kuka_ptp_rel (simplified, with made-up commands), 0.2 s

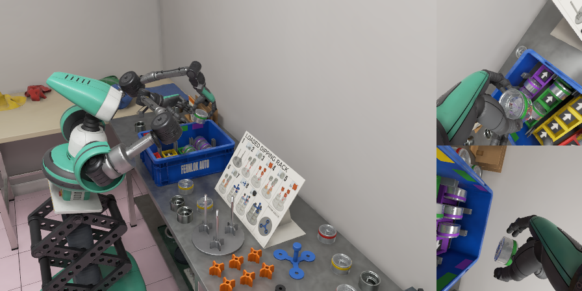R joints 136 14 -91 109 53 -94 28, 531 33 267, 63 -57 -52, 70 72 6, 74, tips 15 3 125, 24 91 125, 7 91 125, -10 40 66, -21 39 59. L joints 139 2 -98 50 101 -97 31, 593 -1 279, -28 23 -93, -94 15 31, 60, tips 15 -9 125, 24 -83 125, 6 -85 125, -10 -43 56, -22 -42 51. Torso joints 144. Base. Camera -84 -1572 1059, 38 79 -49, 90 -43 1

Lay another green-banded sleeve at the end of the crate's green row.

R: PTP_REL {A1 1.08, A2 2.35, A3 -0.35, A4 -1.05, A5 -0.01, A6 3.07, A7 -7.62}
R: GRIP(73.9)
L: PTP_REL {A1 0.32, A2 -0.50, A3 -0.39, A4 -0.28, A5 0.46, A6 0.04, A7 0.16}
L: GRIP(45.3)
